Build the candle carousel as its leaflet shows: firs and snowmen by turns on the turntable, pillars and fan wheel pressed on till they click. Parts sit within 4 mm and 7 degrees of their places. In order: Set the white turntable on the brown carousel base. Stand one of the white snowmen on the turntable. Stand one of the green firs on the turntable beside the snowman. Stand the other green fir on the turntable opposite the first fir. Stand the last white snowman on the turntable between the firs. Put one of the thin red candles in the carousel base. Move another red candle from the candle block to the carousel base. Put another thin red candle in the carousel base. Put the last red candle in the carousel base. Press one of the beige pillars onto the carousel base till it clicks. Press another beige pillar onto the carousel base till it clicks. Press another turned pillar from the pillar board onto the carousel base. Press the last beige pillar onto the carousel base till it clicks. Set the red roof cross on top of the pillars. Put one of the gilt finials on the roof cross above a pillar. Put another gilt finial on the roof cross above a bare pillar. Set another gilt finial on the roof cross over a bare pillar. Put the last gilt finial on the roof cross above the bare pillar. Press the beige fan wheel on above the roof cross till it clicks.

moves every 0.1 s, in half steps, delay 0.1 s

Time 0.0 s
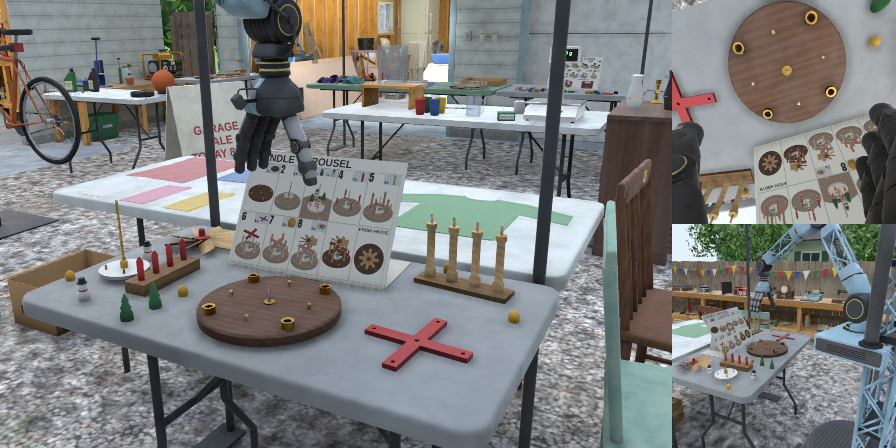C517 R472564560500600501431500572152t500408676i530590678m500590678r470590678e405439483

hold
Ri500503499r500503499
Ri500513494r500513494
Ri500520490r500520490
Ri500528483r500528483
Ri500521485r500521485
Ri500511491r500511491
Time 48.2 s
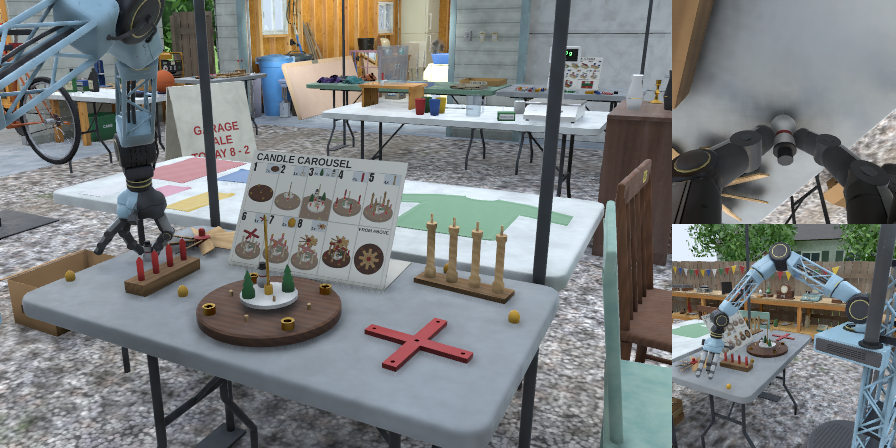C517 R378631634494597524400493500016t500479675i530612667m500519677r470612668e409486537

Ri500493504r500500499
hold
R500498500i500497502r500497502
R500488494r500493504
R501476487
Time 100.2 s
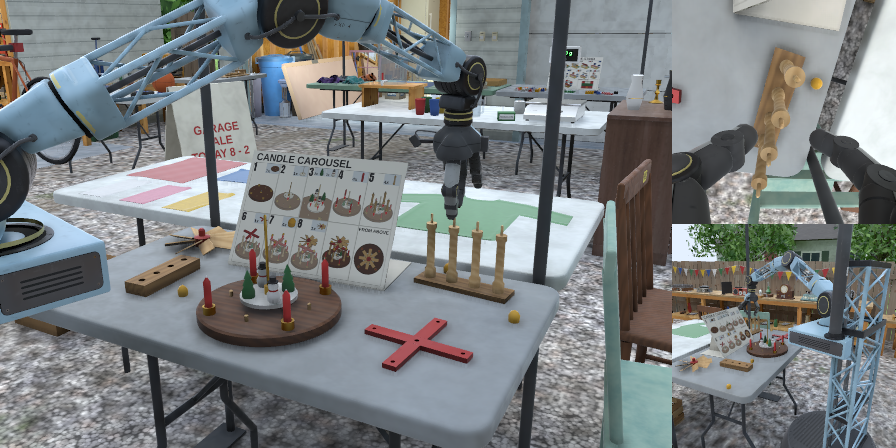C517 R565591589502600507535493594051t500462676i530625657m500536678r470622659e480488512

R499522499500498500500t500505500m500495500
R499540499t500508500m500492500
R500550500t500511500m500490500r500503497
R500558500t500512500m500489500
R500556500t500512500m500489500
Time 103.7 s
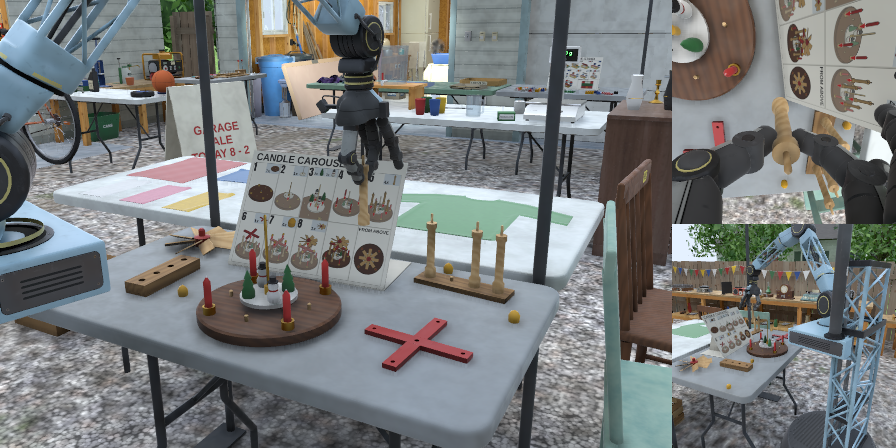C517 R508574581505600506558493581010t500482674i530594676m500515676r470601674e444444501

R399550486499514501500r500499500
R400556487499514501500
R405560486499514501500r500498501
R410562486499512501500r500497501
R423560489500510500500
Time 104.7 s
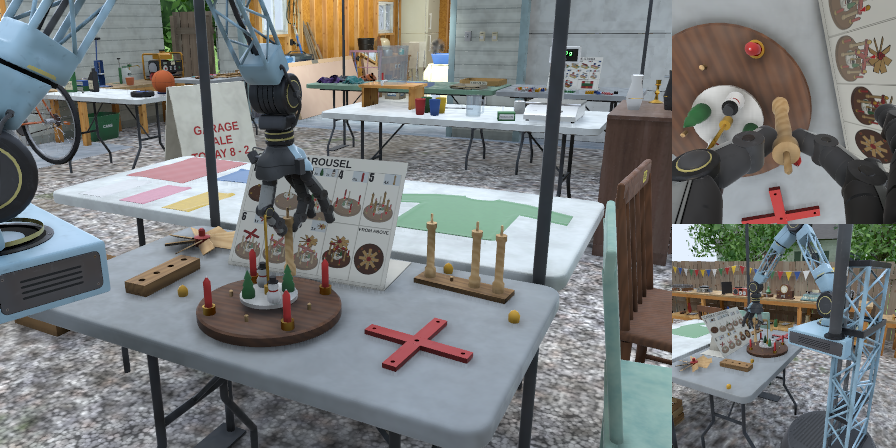C517 R473599576505600504571493570010t500483674i530594676m500515676r470595676e434440510

hold
hold
R501504499
R501510496501500501500
R501512496
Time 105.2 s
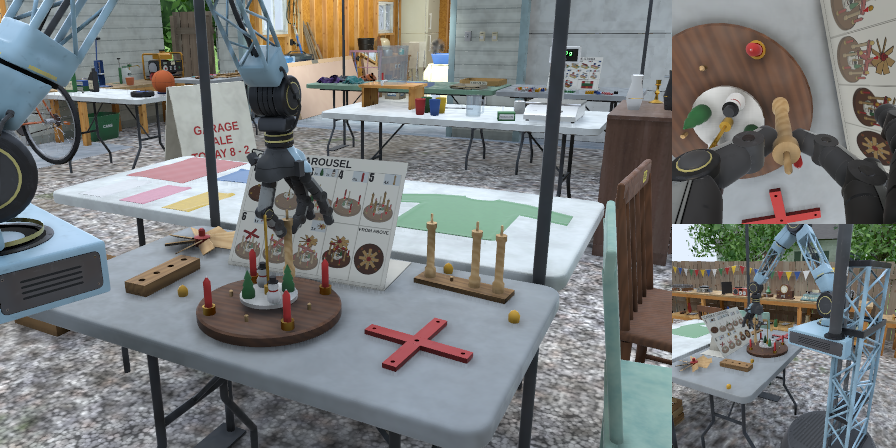C517 R473600576504600505571493570009t500483674i530594676m500515676r470595676e435441510

R501510499
R499506501
R499506501
R500506500
R501508499
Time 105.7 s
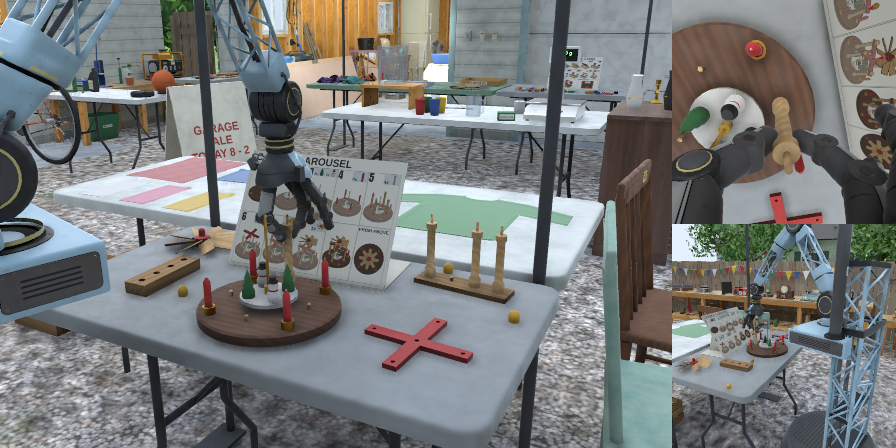C517 R473602576504600505571493570009t500483674i530594676m500516676r470595676e436442510

R500510500
R500512500
R500514500
R500514500
R500514500
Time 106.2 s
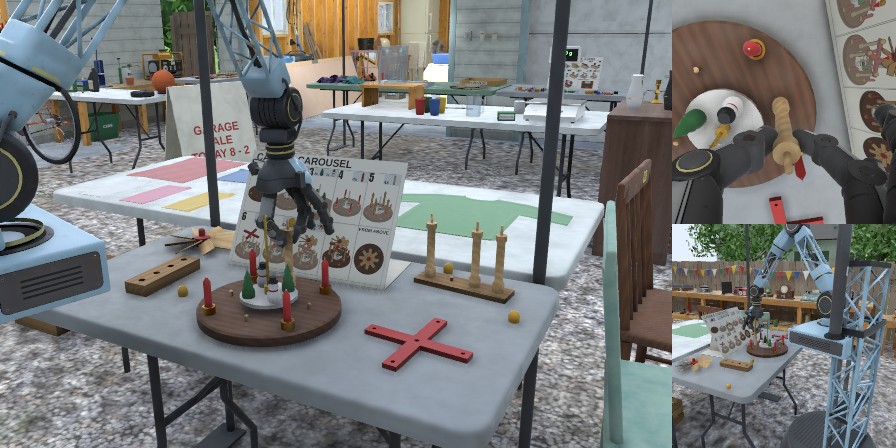C517 R473605576504600505571494570009t500483674i530594676m500516676r470595676e437443512

R500516500
R500516500
hold
R501506499
R501500499
R500496500
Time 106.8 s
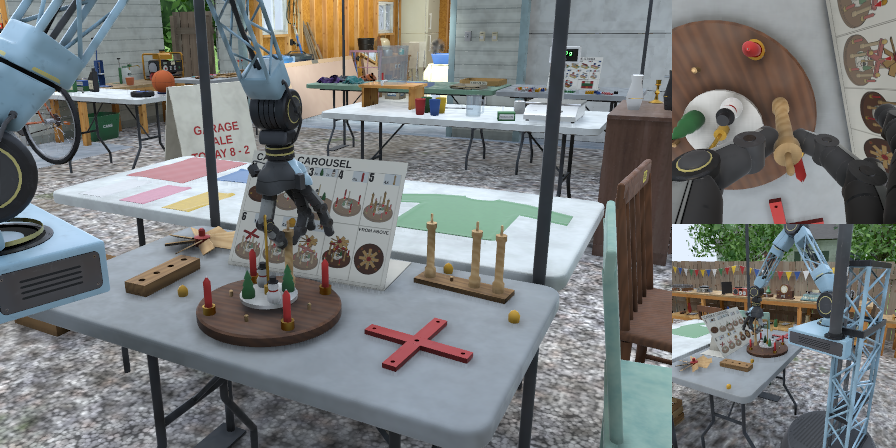C517 R473606576504600505571493570009t500484673i530594676m500516676r470595676e437444512

R500492500
R501492499
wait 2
R500494500
Rt500518492m500471486
R500498500t500506498m500489496
R500502500t500499500m500499500
Rm500500499
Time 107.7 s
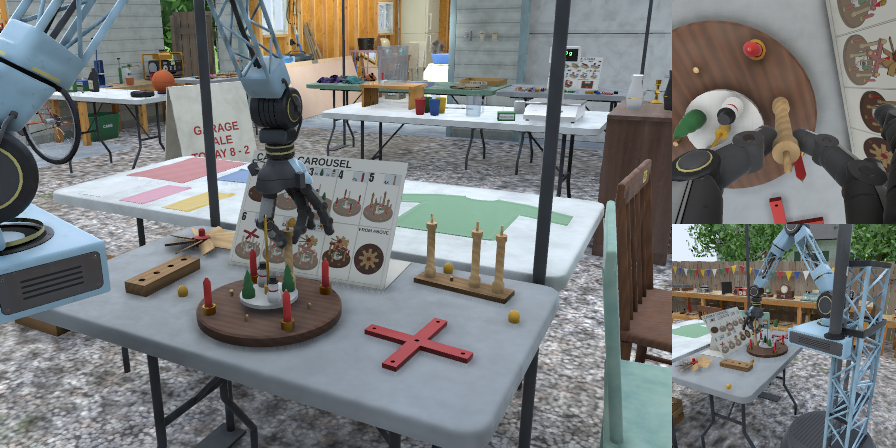C517 R473605576504600505571493570011t500482674i530594676m500517677r470595676e437443512

Rm500500499
Rt500500499m500500499
Rt500497500m500502500
Rt500492500i500510495m500507500r500510495
R500498500t500486501i500519489m500513501r500519489
Rt500486501i500520488m500513501r500520488
R500494500t500488501i500519487m500511501r500518488
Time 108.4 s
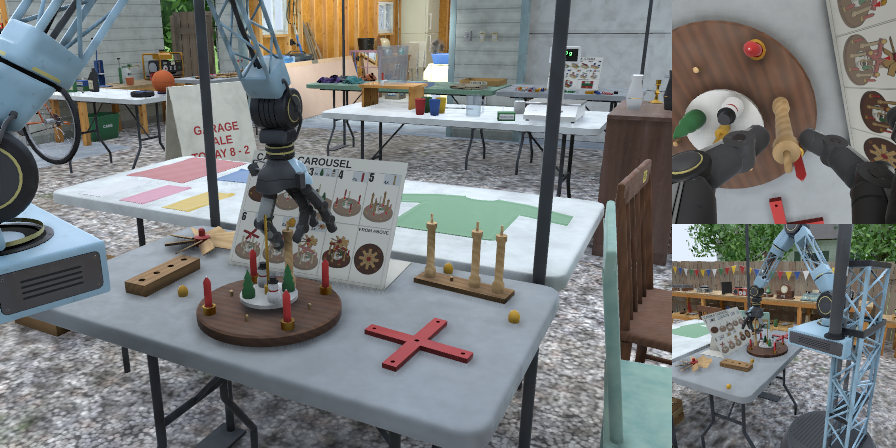C517 R473605576504600505571493570033t500471675i530607670m500528678r470607669e437444512

R500486500i500513491m500506500r500512491
R500472500i500508494r500508494
R500450500i500504497r500504496
R503432500r500502498
R511416500
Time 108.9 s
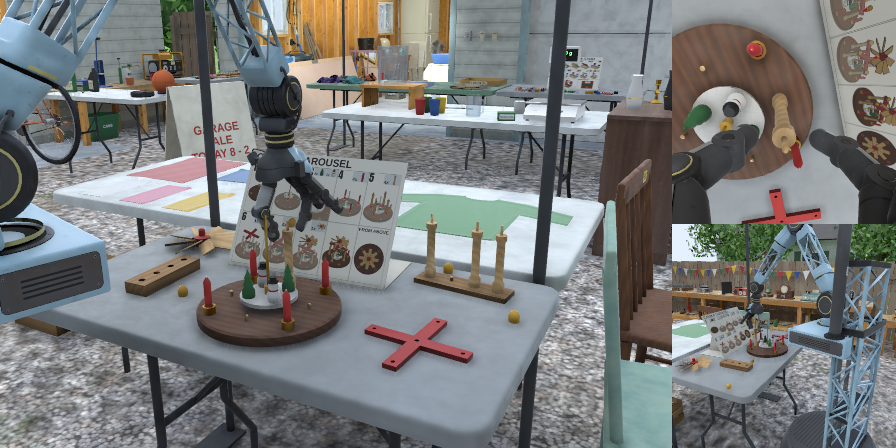C517 R473595576504600505571493570050t500462676i530624658m500536678r470622660e433439507

R527410500500498500500i500501499r500503497
R560422503500492500500r500503497
R589442506499488501500r500503497
R611462506499488501500e552524485
R615472505499488501500r500503497
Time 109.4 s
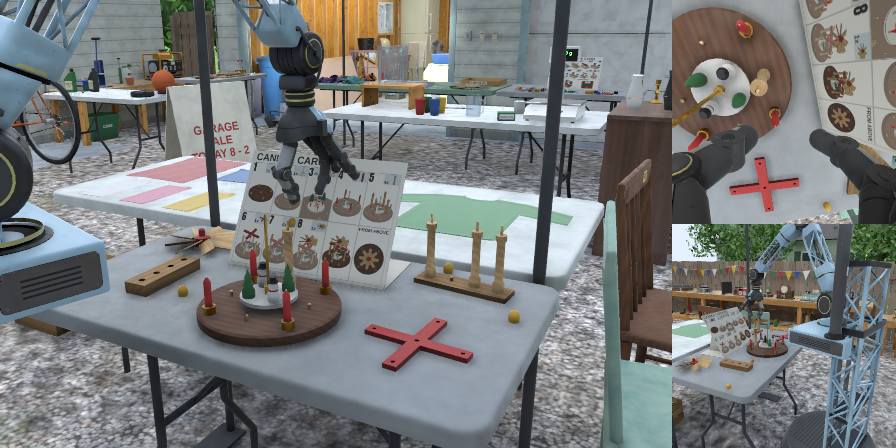C517 R487578577504600505567493574050t500462676i530625657m500536678r470619662e431436500

R613478503500486500500r500503497
R614484506500486500500r500503497
R616490506501486499500r500503497
R616492506500486497500r500504496
R616496506500486497500
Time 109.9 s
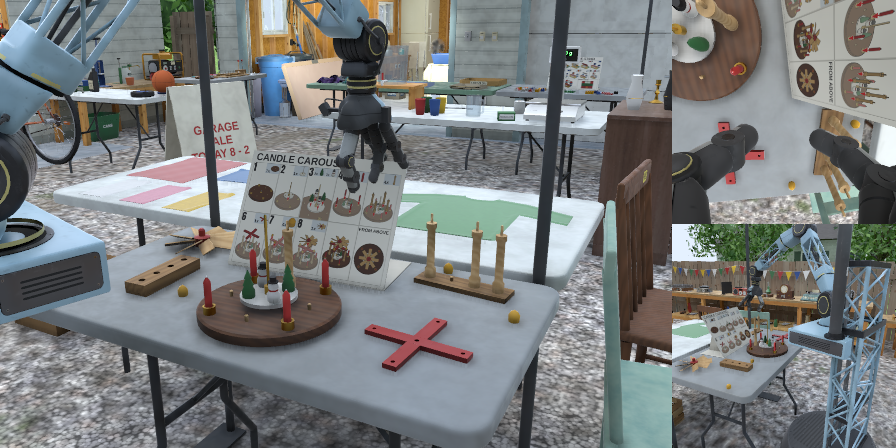C517 R521573578503600506556494583050t500462676i530625657m500536678r470615665e450448499

R615500508501486499500r500506495
R616506506501486499500
R616510503500486497500
R614516506500486497500r500505496e569582514
R612524508500486497500r500505496e569590517
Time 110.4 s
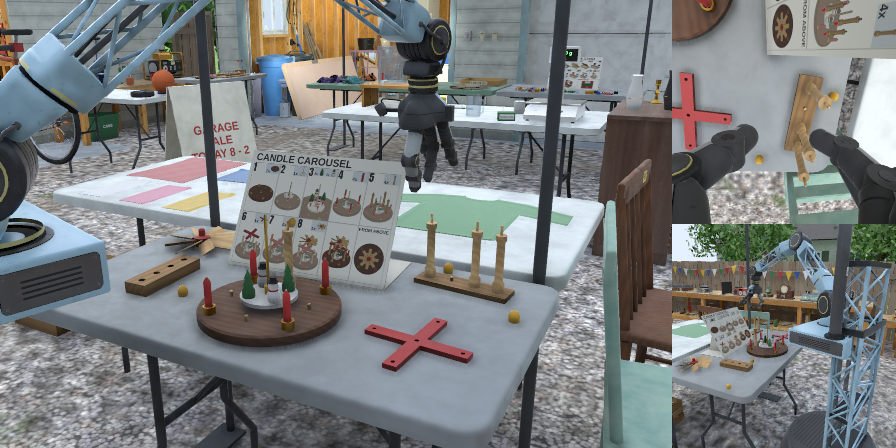C517 R548574579502600506545494589050t500462676i530625657m500536678r470618663e465462502

R611534506500488497500r500505496
R602542507501488499500r500504496
R582554505501490499500
R560558503500492497500
R533550503
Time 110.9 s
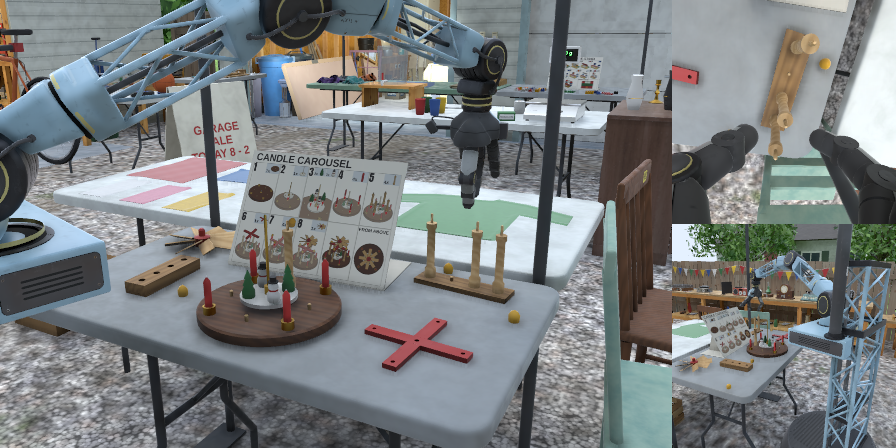C517 R575586580501600506535494593050t500462676i530625657m500536678r470624657e483492509

R513536504
R503520503
R499506501
hold
hold
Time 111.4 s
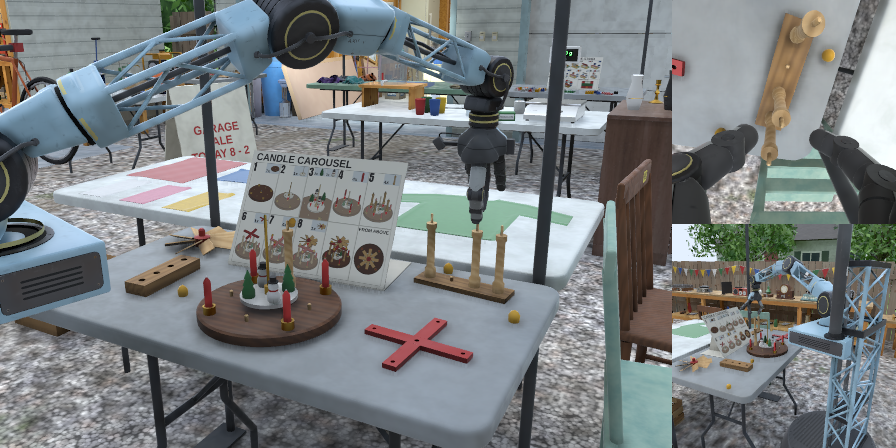C517 R576591581502600506535494594050t500462676i530625657m500536678r470624657e484496510

hold
hold
R500510500t500503500m500497500
R500522500t500507500m500493500
R499540501t500510500m500490500
R499552501501498501500t500511500m500489500
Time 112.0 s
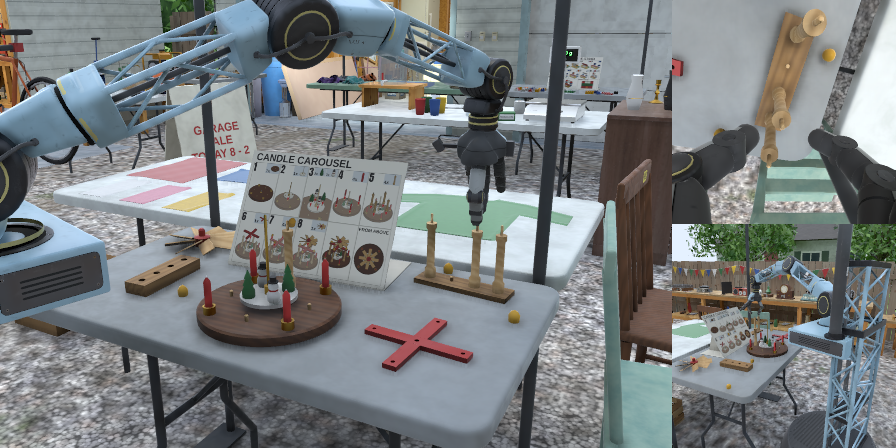C517 R576594581503600506535494594042t500466676i530625657m500532678r470624657e485497511

R499560501t500512500m500489500
R499560499t500512500m500489500
R499544499t500503499i500499500m500496499
R499530499t500510496i500497503m500482493r500495504
R500516500t500522491i500493506m500467484r500493506
